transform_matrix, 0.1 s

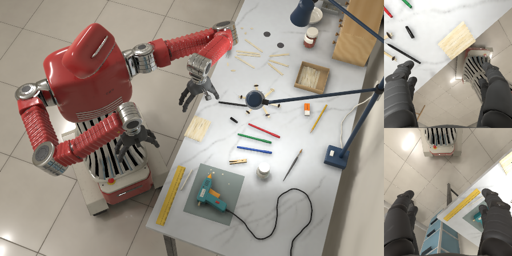R 470 62 198, -1 0 -100, 0 100 0, 126, tips 18 -74 147, 18 74 147, -18 74 147, -18 -74 147. L 334 379 139, -1 0 -100, 0 -100 0, 126, tips 18 74 147, 18 -74 147, -18 -74 147, -18 74 147. Camera 1314 -70 1767, -46 20 -86, 41 91 -1
right matrix: -1.000 0.000 -0.012 0.470 0.000 1.000 0.002 0.062 0.012 0.002 -1.000 0.198; gripper: 0.126; thumb: 0.018 -0.074 0.147; index: 0.018 0.074 0.147; middle: -0.018 0.074 0.147; ring: -0.018 -0.074 0.147
left matrix: 1.000 0.001 -0.009 0.334 0.001 -1.000 0.001 0.379 -0.009 -0.001 -1.000 0.139; gripper: 0.126; thumb: 0.018 0.074 0.147; index: 0.018 -0.074 0.147; middle: -0.018 -0.074 0.147; ring: -0.018 0.074 0.147

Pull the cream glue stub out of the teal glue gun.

right matrix: -1.000 0.000 -0.008 0.469 0.000 1.000 0.001 0.062 0.008 0.001 -1.000 0.183
left matrix: 1.000 0.000 -0.009 0.333 0.000 -1.000 0.000 0.379 -0.009 0.000 -1.000 0.124
